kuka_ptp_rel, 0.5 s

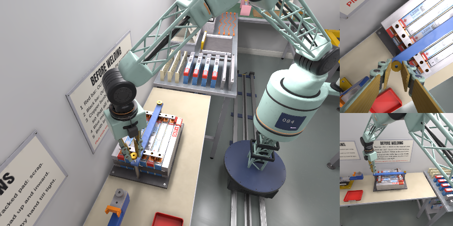R joints 51 52 76 0 52 -97, 621 -729 212, 1 0 -100, -72 69 0, 27. Torso joints 224. Camera 1043 -472 904, -70 -17 -70, -24 97 0

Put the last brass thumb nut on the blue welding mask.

PTP_REL {A1 -0.05, A2 0.85, A3 0.44, A4 0.00, A5 -1.29, A6 0.04}
GRIP(0.0)
